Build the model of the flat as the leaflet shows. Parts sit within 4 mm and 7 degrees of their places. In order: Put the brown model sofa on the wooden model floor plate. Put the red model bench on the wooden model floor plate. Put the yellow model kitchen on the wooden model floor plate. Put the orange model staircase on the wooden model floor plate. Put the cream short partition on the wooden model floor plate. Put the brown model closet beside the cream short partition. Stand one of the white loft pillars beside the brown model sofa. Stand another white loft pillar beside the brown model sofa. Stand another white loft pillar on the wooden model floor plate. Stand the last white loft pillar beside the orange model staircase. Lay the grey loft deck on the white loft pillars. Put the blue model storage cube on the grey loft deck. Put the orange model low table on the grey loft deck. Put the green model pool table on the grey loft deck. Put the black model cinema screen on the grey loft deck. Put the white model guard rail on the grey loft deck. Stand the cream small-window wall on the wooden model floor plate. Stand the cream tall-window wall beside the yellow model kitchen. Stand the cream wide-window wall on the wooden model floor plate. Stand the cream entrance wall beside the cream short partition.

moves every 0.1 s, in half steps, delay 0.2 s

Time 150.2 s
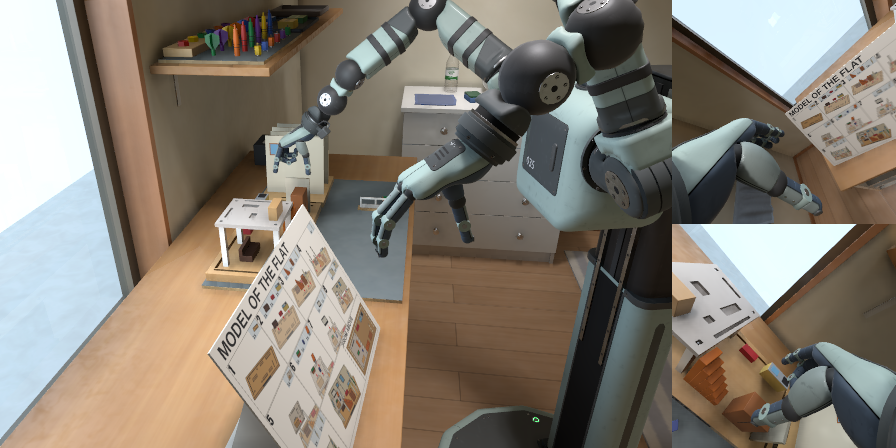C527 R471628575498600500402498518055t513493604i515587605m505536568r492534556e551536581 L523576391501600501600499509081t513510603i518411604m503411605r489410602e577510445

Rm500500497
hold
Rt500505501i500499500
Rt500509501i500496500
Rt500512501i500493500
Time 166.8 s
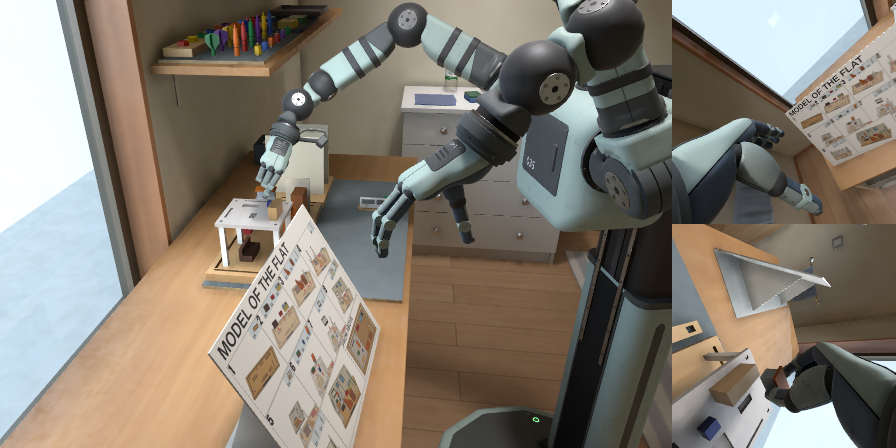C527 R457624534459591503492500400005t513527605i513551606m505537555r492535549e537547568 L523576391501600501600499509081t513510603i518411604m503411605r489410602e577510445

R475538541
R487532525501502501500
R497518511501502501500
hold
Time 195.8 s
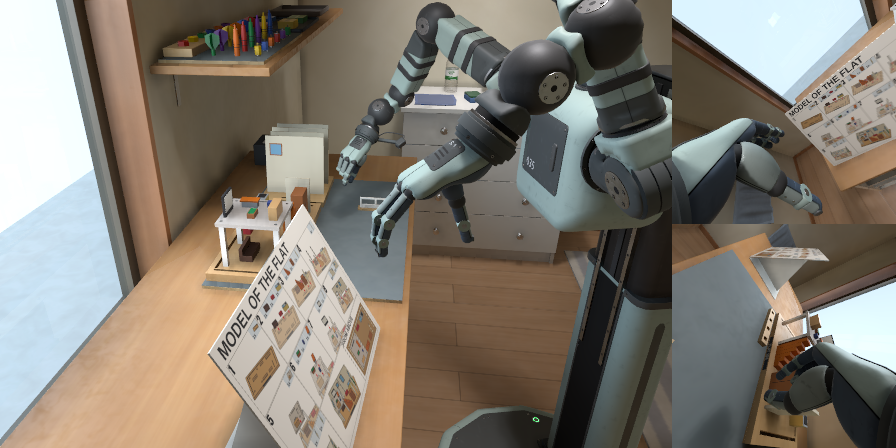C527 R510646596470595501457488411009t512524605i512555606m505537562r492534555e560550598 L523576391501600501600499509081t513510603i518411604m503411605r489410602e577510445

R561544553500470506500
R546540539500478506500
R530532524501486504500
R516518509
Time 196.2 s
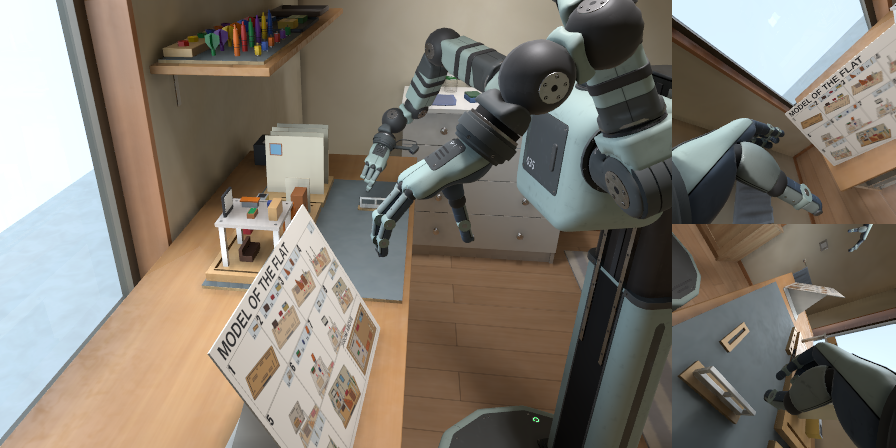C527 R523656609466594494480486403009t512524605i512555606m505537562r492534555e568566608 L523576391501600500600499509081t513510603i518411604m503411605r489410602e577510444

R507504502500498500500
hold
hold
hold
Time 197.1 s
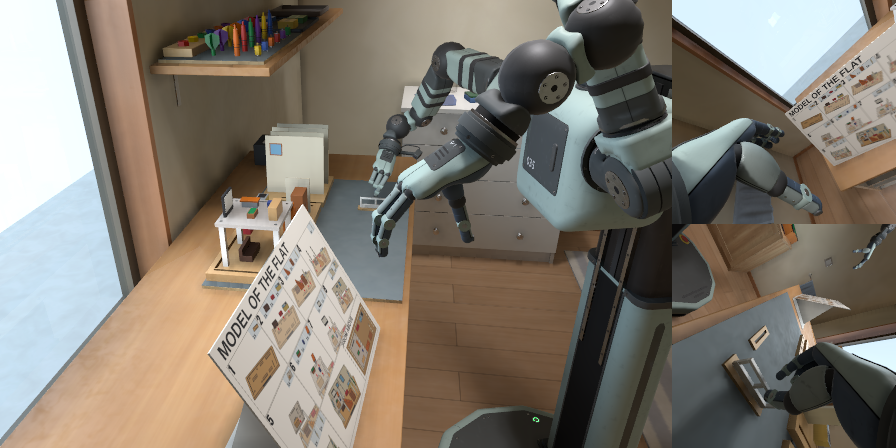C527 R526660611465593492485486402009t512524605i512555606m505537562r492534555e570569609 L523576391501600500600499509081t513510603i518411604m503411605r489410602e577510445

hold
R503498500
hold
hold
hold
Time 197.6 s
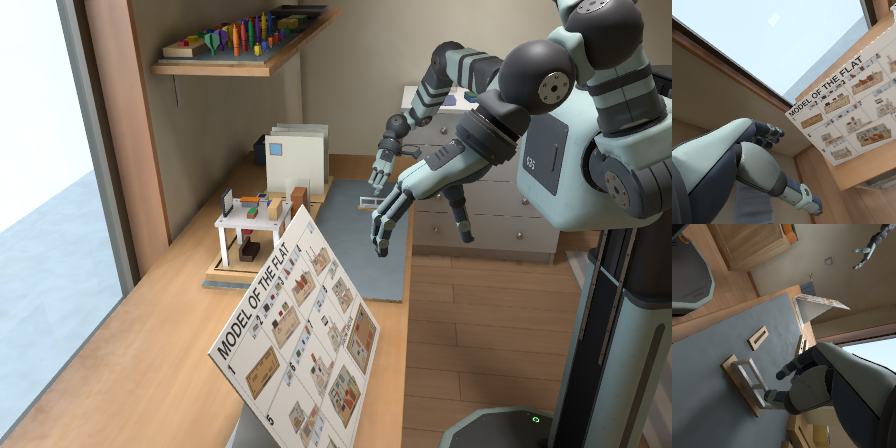C527 R526659611465593492485486402009t512524605i512555606m505537562r492534555e570569609 L523576391501600500600499509081t513510603i518411604m503411605r489410602e577510445

R501508499
R501516499
R503518500
R503514500t500502500i500498500
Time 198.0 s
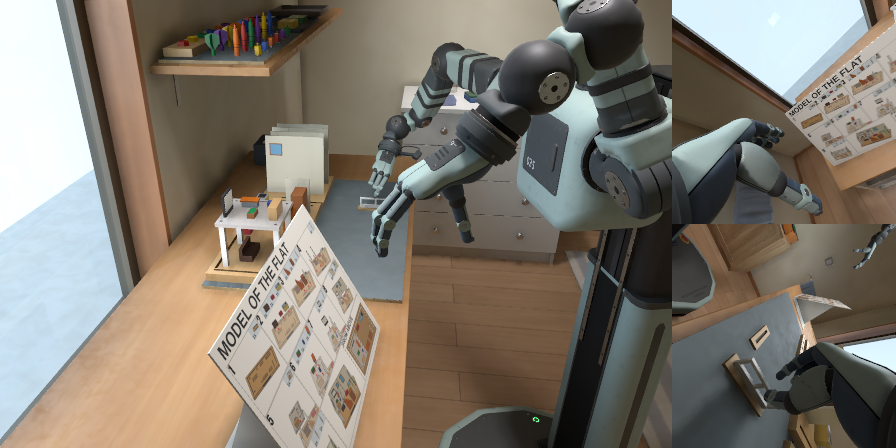C527 R526661611465593492485486402009t512524605i512555606m505537562r492534555e571571609 L523576391501600501600499509081t513510603i518411604m503411605r489410602e577510444

R501510499
R500508497t500502500
hold
hold
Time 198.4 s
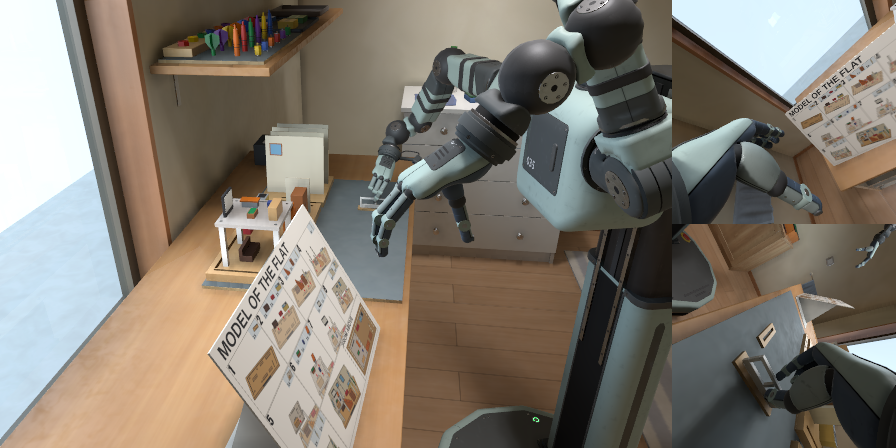C527 R526665611465593492485486402007t512526605i513553606m505537562r492534555e572573610 L523576391501600500600499509081t513510603i518411604m503411605r489410602e577510444

hold
Rt500504500i501495500
Rt500506500i501493500
Rt500506500i501493500
Rt500506499i501493499
Rt500506500
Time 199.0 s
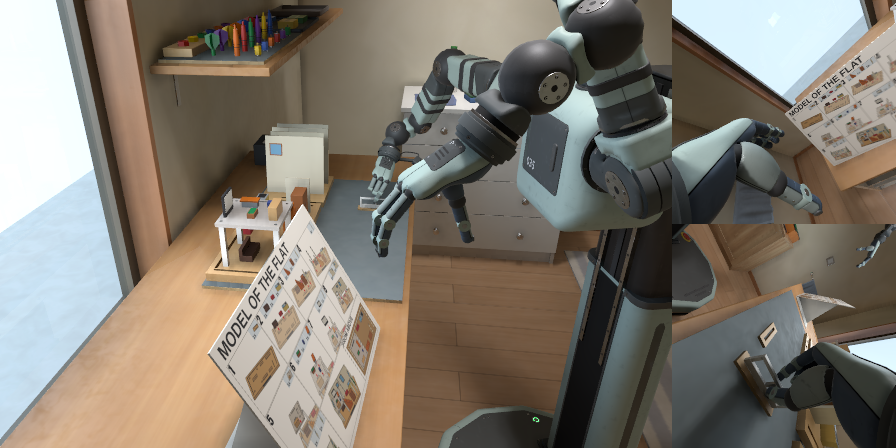C527 R526665611465593492485486402000t513530605i513548606m505537562r492534555e572573610 L523576391501600501600499509081t513510603i518411604m503411605r489410602e577510444

Rt501505498i501494498
Rt501508497i501492497m500500497r500500498
R503498497t501507497
Rr500500497
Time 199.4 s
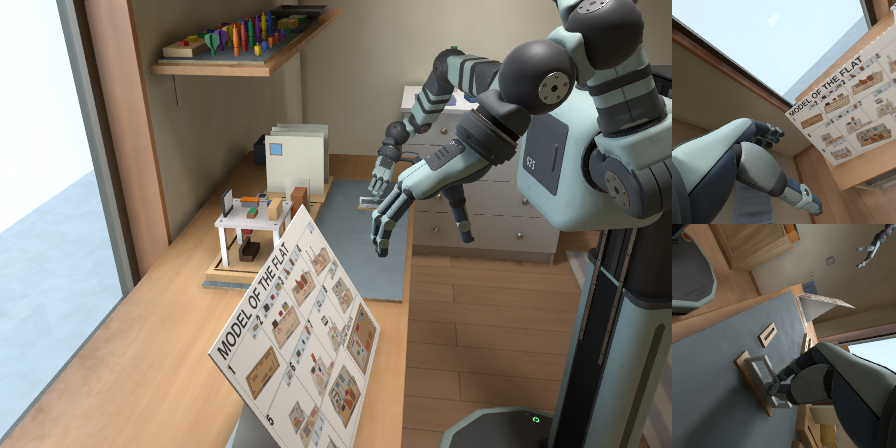C527 R526665611465593492485486402000t513532605i514546606m505537562r492534555e572573610 L523576391501600500600499509081t513510603i518411604m503411605r489410602e577510444

R503492497m500500497
R501482499
R495470494m500500497r500500498
R486460481e486462491
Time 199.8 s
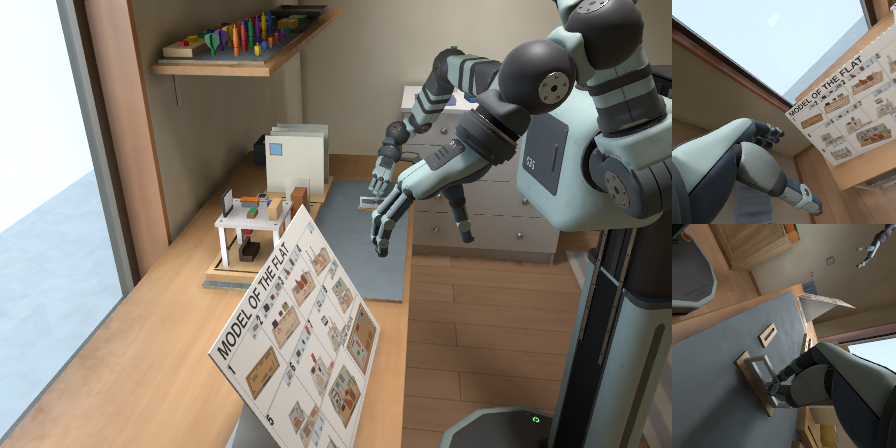C527 R526664611465593492485486402000t513532605i514545606m505537558r492534552e571572609 L523576391501600500600499509081t513510603i518411604m503411605r489410602e577510445

R469450466
R452444452m500500499r500501498
R441442443
R435444440497502500500
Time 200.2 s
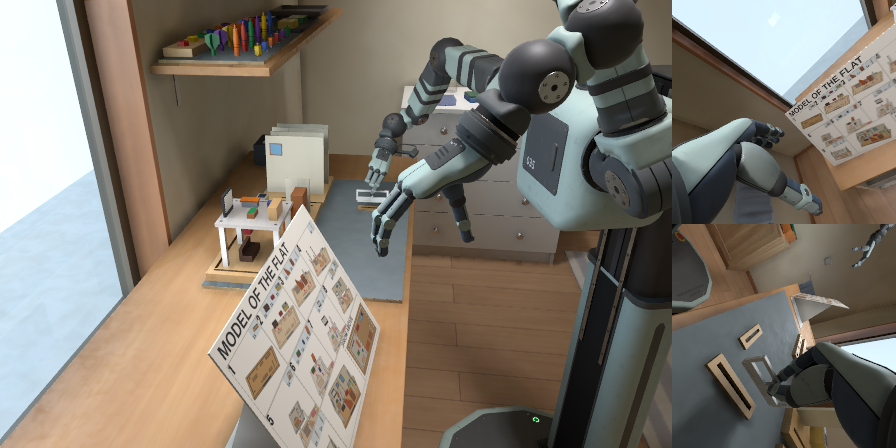C527 R520655607465593492485486402000t513532605i514545606m505537556r492534550e566562605 L523576391501600500600499509081t513510603i518411604m503411605r489410602e577510444

R431446438
R428452438
R427456436
R427460436499500501500
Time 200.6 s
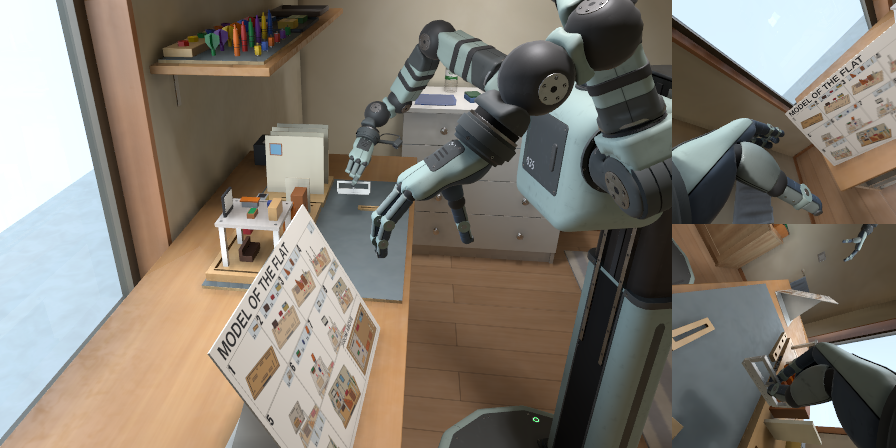C527 R506643594465593491484485402000t513532605i514545606m506537555r492535549e558552598 L523576391501600500600499509081t513510603i518411604m503411605r489410602e577510445

R426464435
R424466436
R421470436
R421474436499500501500
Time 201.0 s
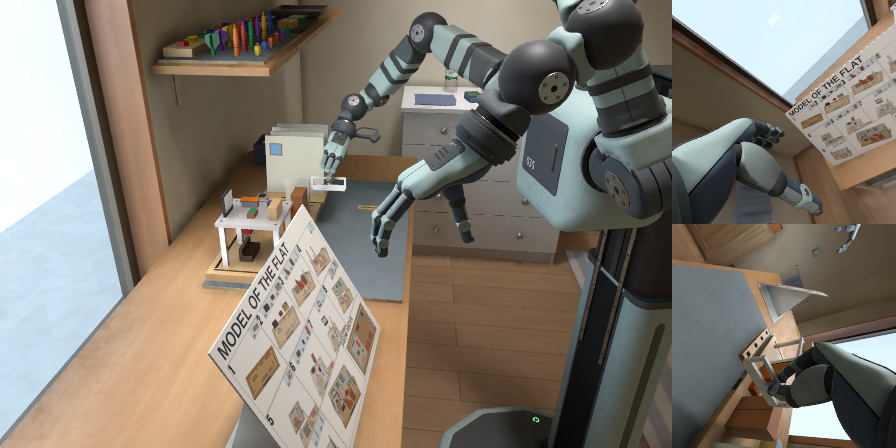C527 R489636580465593490484484403000t513532605i514545606m506537555r492535549e551549591 L523576391501600500600499509081t513510603i518411604m503411605r489410602e577510445

R420476437
R420478437
R423482438499502501500
R428488441
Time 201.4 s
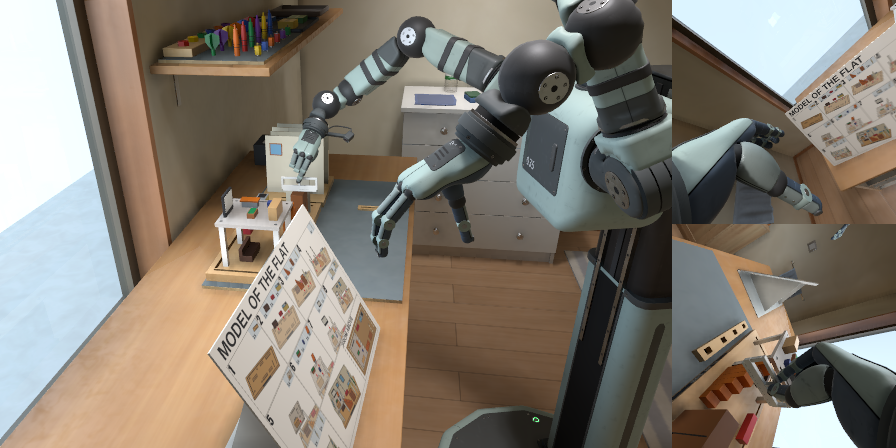C527 R471631566464593490484483403000t513532605i514545606m506537555r492535549e543554583 L523576391501600500600499509081t513510603i518411604m503411605r489410602e577510445

R442494453
R458500465
R477504480
hold
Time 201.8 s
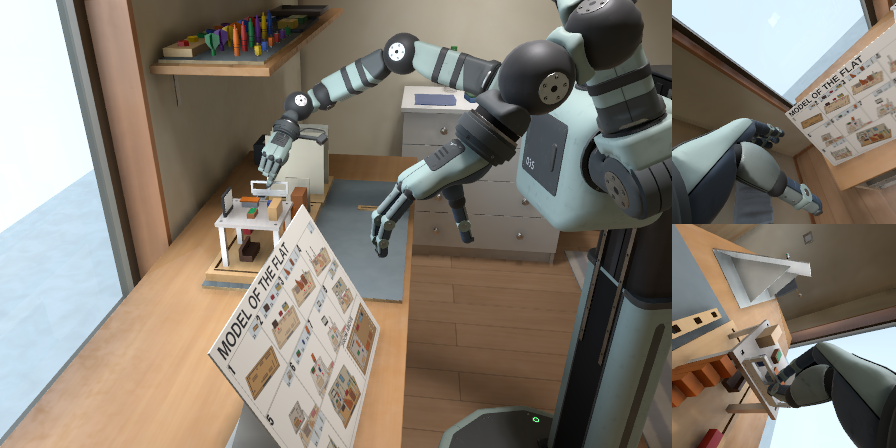C527 R456629554464593489484482403000t513532605i514545606m506537555r492535549e536562577 L523576391501600501600499509081t513510603i518411604m503411605r489410602e577510445

hold
hold
hold
R504500496507502499500
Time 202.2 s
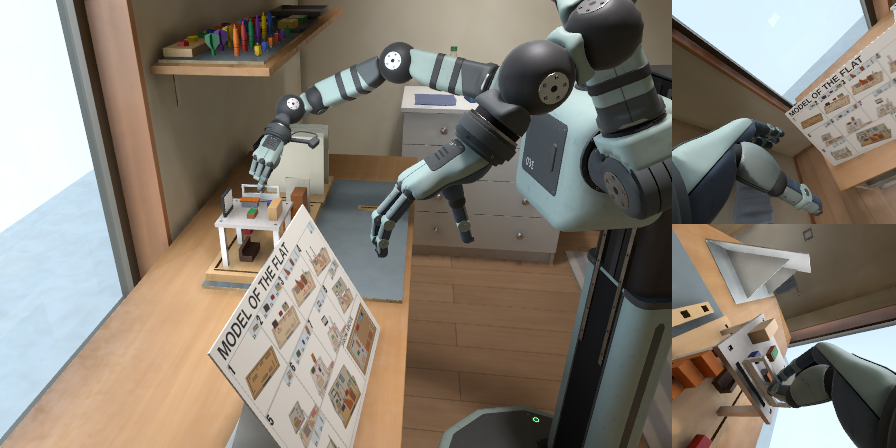C527 R454630553464593489484482403000t513532605i514545606m506537555r492535549e536564576 L523576391501600500600499509081t513510603i518411604m503411605r489410602e577510445

R503502497511502498500
R503500497510502499500
R504500499
hold
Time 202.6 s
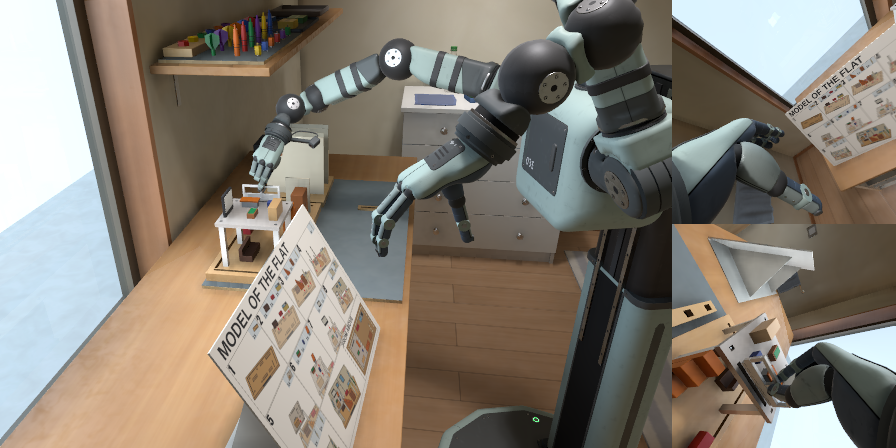C527 R454630553465593494482487402000t513532605i514545606m506537555r492535549e535560574 L523576391501600501600499509081t513510603i518411604m503411605r489410602e577510445

hold
hold
R503500497501500499500
R503504497
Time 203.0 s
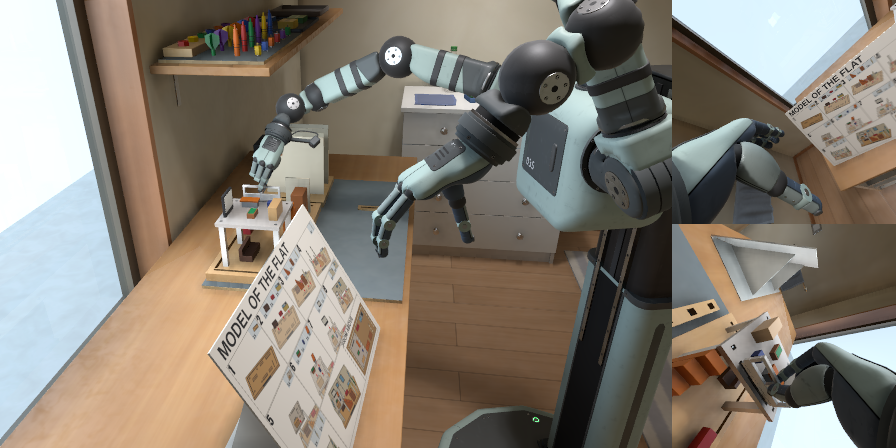C527 R454630553465594495482488402000t513532605i514545606m506537555r492535549e535560574 L523576391501600500600499509081t513510603i518411604m503411605r489410602e577510445

R503508497
R503508500
R503508500
hold
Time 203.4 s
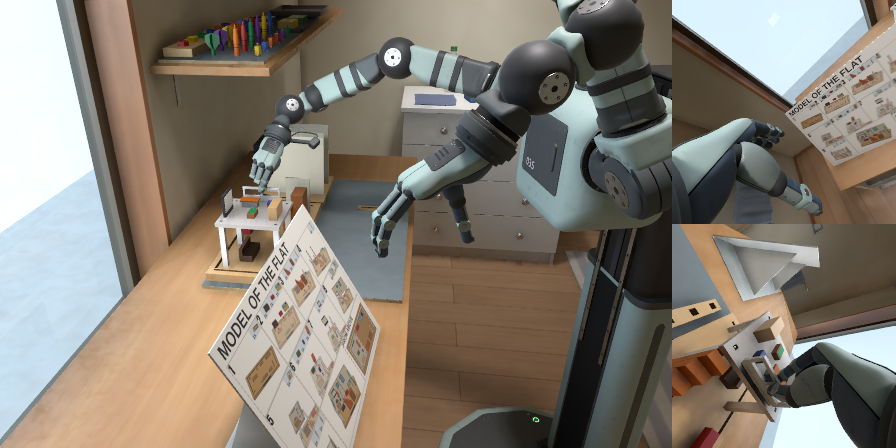C527 R454632553466594496482489402000t513532605i514545606m506537555r492535549e535561574 L523576391501600501600499509081t513510603i518411604m503411605r489410602e577510445

hold
hold
hold
hold
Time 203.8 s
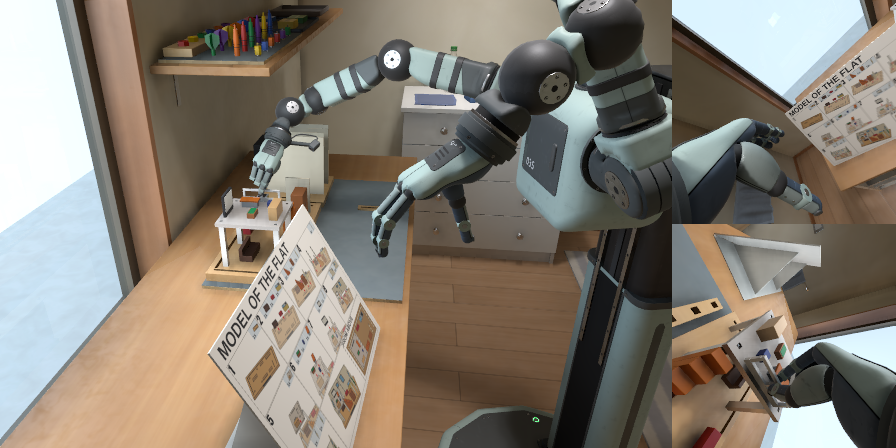C527 R454633553465594496482489402000t513532605i514545606m506537555r492535549e534562574 L523576391501600501600499509081t513510603i518411604m503411605r489410602e577510445

R504500499
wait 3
Rt501504499i501497499
Rt501500500i500499500
Rt500499500i500501500
Rt500499500
Rt500499500
Rt500499500i500501500
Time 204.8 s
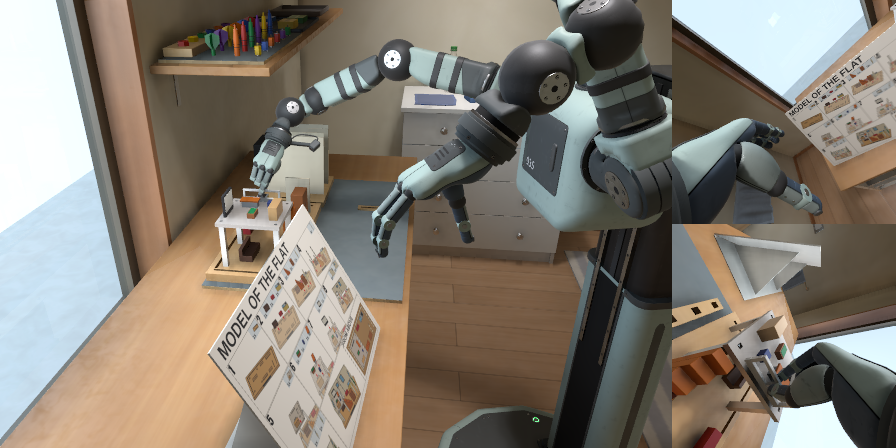C527 R454633553466594496482489402000t512531605i514547606m506537555r492535549e535562574 L523576391501600501600499509081t513510603i518411604m503411605r489410602e577510445

Rt500495500i499505500
Ri499506500m500499503r500499503
Rt500497500m500498504r500499505
Ri500502500
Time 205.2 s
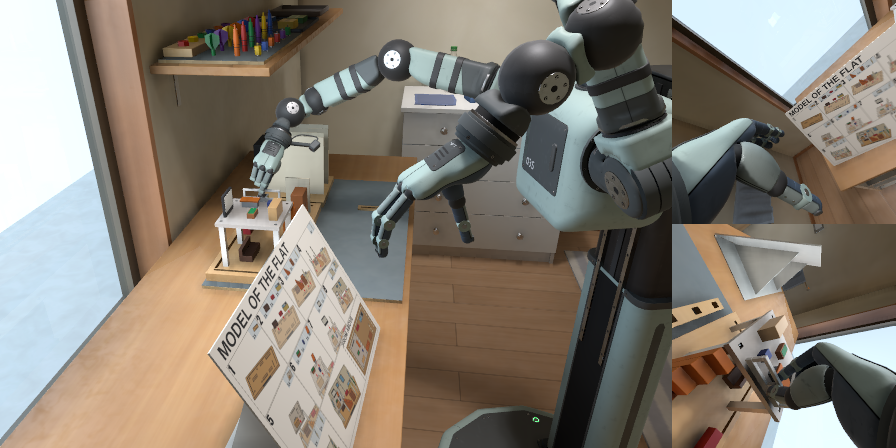C527 R454633553466594496482489402002t512528605i513549606m506537555r492535549e535562574 L523576391501600501600499509081t513510603i518411604m503411605r489410602e577510445

Rm500499503r500500503
Rm500500502r500500502
R503490497
R503478497m500501501
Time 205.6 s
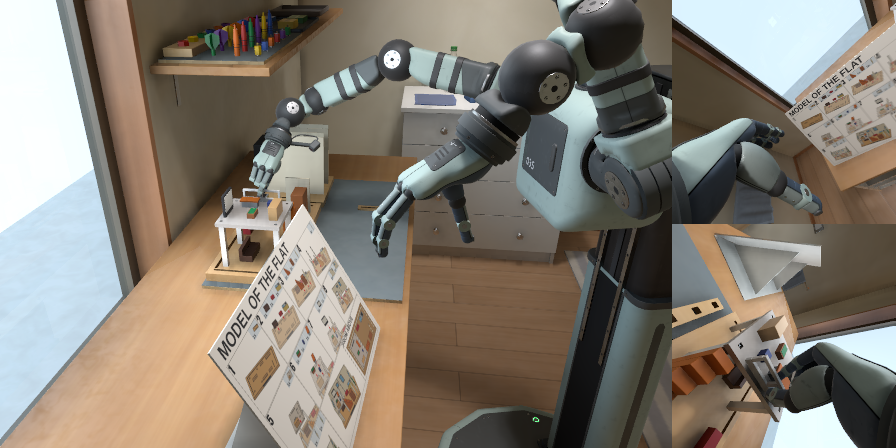C527 R454633553466594496482489402005t512526605i513552606m506535560r492534554e535562574 L523576391501600501600499509081t513510603i518411604m503411605r489410602e577510445

R508472506t500499500i499501500
R516476518500502500500m500501501
R529486536500504500500
R542490556500506500500m500501501
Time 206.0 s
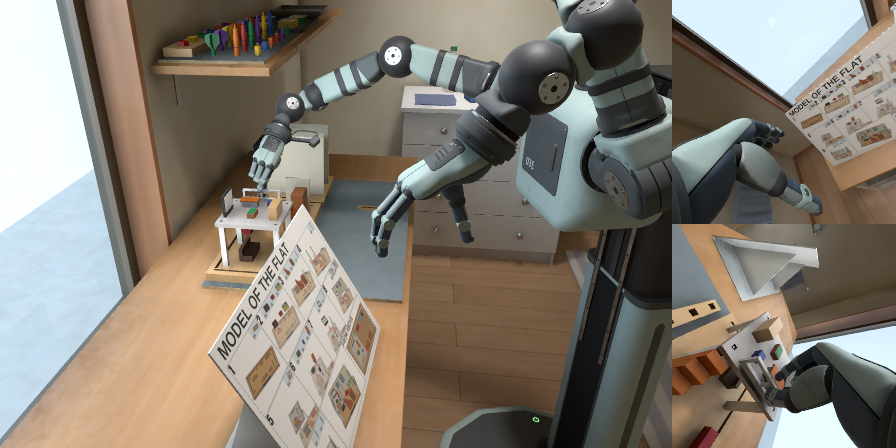C527 R455629554465594496482489402006t512526605i513553606m506536561r492534555e536558575 L523576391501600501600499509081t513510603i518411604m503411605r489410602e577510445

R553494571500508500500
R557498575500510500500
R559500578500510500500
R559500578500508500500
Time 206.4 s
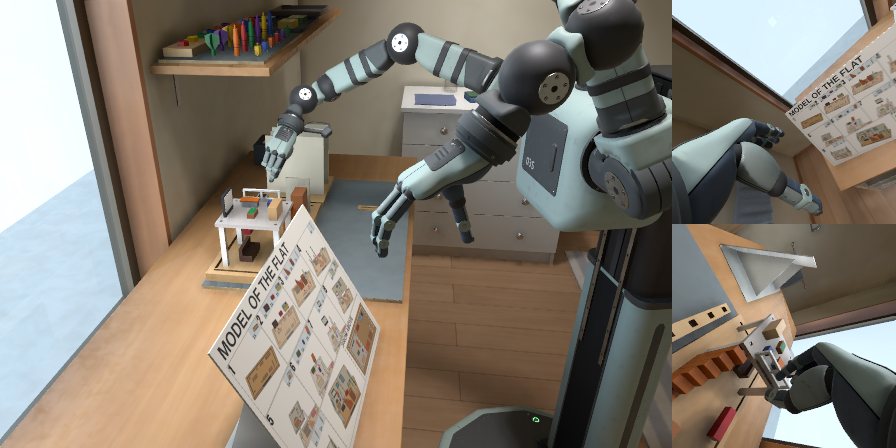C527 R464628567465594498477489403007t512525605i513553606m506537562r492534555e543551582 L523576391501600501600499509081t513510603i518411604m503411605r489410602e577510445

R558500580500508500500
R558502577500508500500
R558502577501510499500
R556502578501510499500e543502539
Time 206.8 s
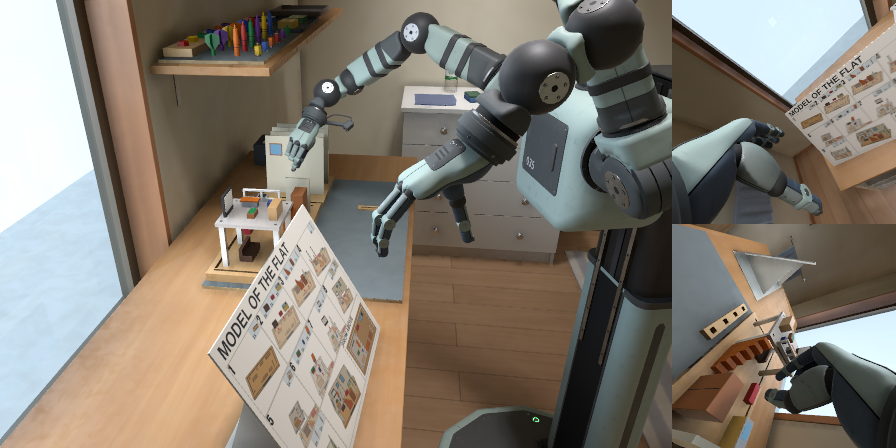C527 R476628585465594500470489405007t512525605i513553606m506537562r492534555e551549591 L523576391501600501600499509081t513510603i518411604m503411605r489410602e577510445

R557502575500508500500
R555502574500508500500
R546500564500508500500
R536500546500506500500
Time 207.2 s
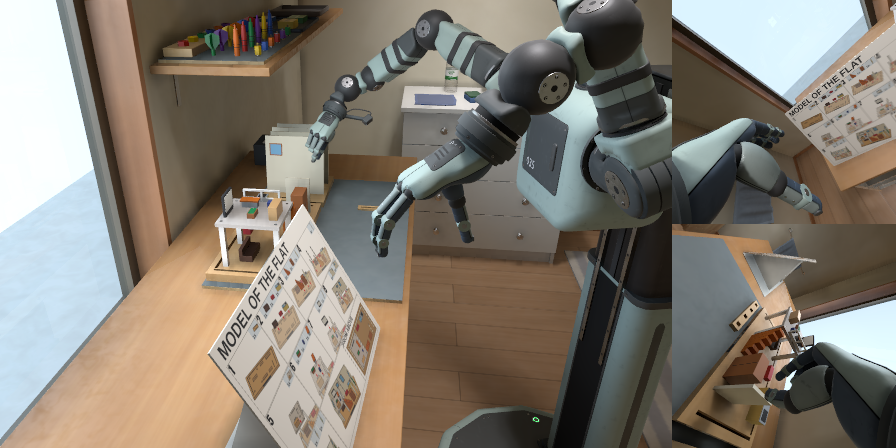C527 R488629602465594502464489407007t512525605i513553606m506537562r492534555e561550599 L523576391501600501600499509081t513510603i518411604m503411605r489410602e577510445

R523500525
R508498509
hold
R503498497
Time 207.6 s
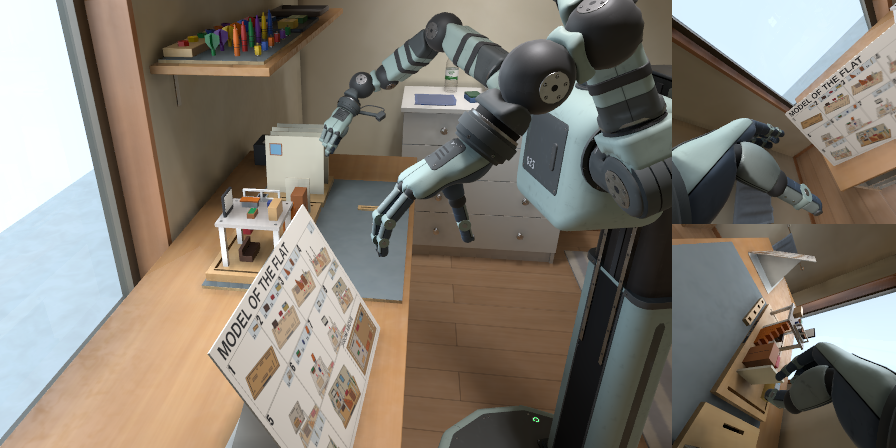C527 R494629612465594504461489409007t512525605i513553606m506537562r492534555e565551602 L523576391501600500600499509081t513510603i518411604m503411605r489410602e577510444

hold
hold
hold
hold
R501496499
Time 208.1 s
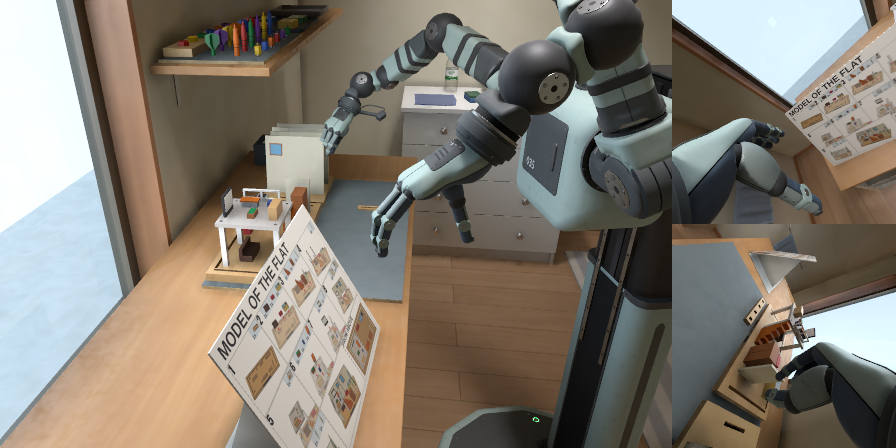C527 R494629612465594504461489409007t512525605i513553606m506537562r492534555e565551602 L523576391501600500600499509081t513510603i518411604m503411605r489410602e577510445

hold
hold
hold
B499497504
B497489515
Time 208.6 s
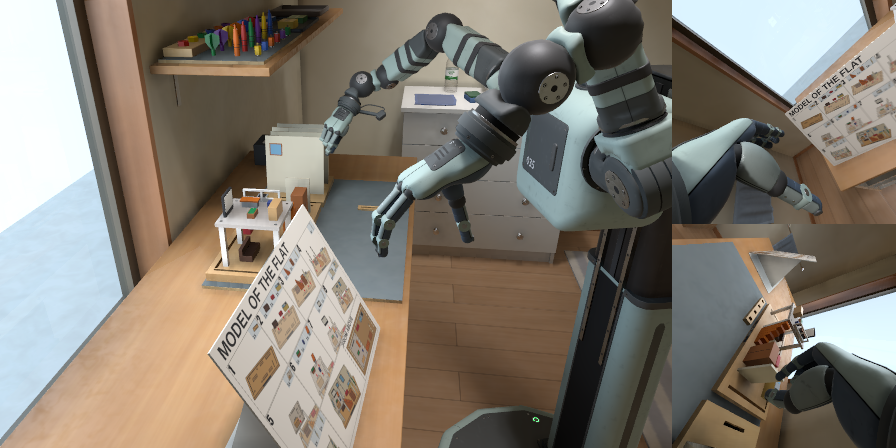C527 R494629612465594504461489409007t512525605i513553606m506537562r492534555e565551602 L523576391501600500600499509081t513510603i518411604m503411605r489410602e577510445

B495478531
R503500503500502500500 B493466546
B492457557
R502500506500500500500 B491452565
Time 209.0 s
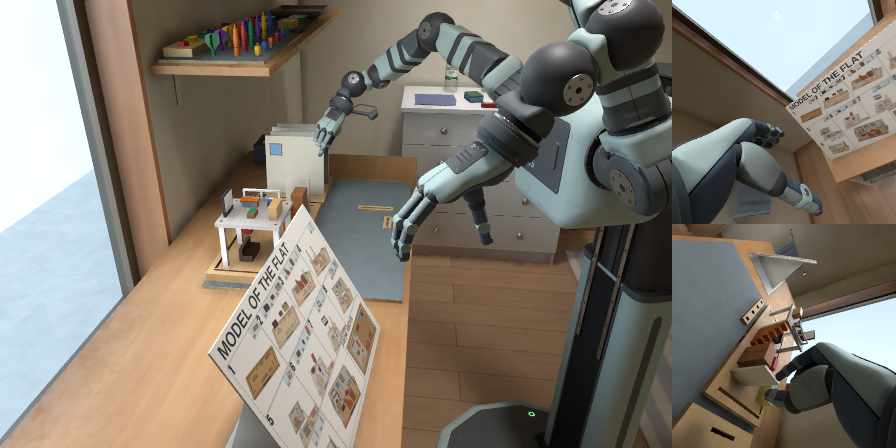C527 R485628608465594501468489406007t512525605i513553606m506537562r492534555e556551605 L533576390501600501598499518081t513510603i518411604m503411605r489410602e582510450

R501500502 B490449569
B490449569
B491455563
B493461554
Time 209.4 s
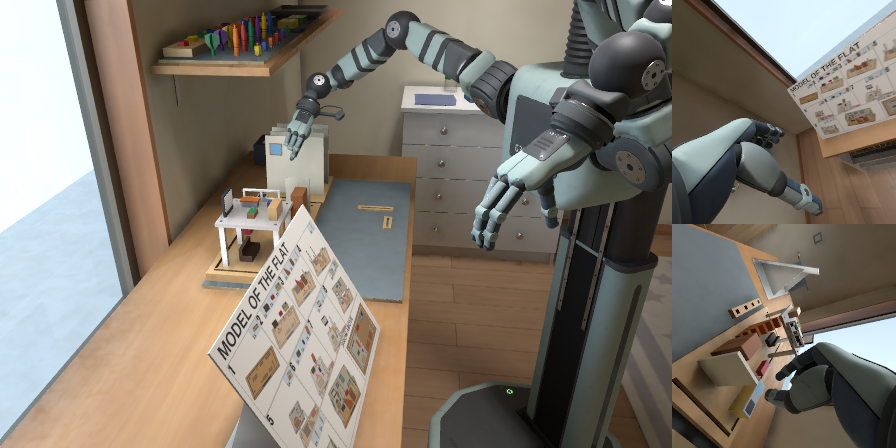C527 R465629601466594494488489401007t512525605i513553606m506537562r492534555e535551611 L556576398501600501593499537081t513510603i518411604m503411605r489410602e592510465

B494469542
B496481527
B498492512
hold
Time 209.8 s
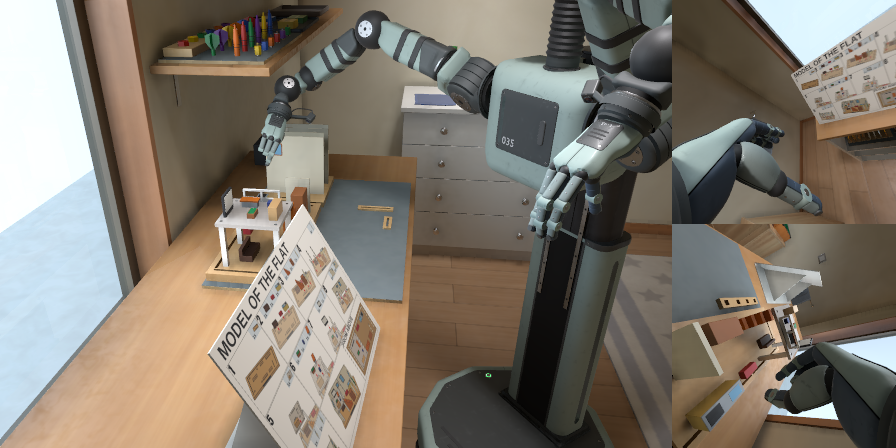C527 R452629594467594490501489401007t512525605i513553606m506537562r492534555e521550612 L569576404501600501587499549081t513510603i518411604m503411605r489410602e597510474

hold
hold
hold
hold
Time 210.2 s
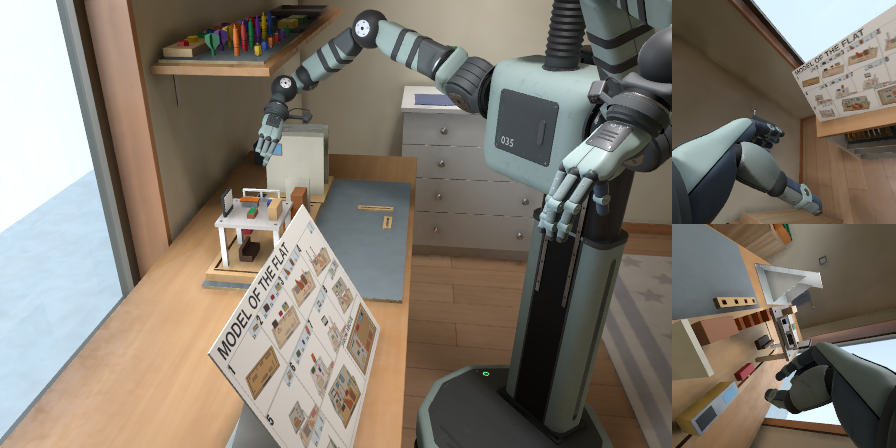C527 R452628592467594490501490401007t512525605i513553606m506537562r492534555e521551612 L570576403500600501587499550081t513510603i518411604m503411605r489410602e597510474

hold
hold
R503496497
hold
